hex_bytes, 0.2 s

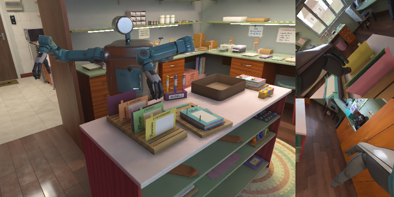R -668 336 1262, 0 100 0, -17 0 -99, 96, tips 15 -12 123, 21 106 124, 4 106 125. L 28 384 962, 9 99 -13, -53 15 83, 15, tips 15 -32 124, 21 -61 125, 4 -62 125. Base. Camera 1385, -1 38 93, 100 3 0

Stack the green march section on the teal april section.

80080080080080080000080080080080080080080080080092385C8827C07EB6F4D79800800800800800800800800800800800800
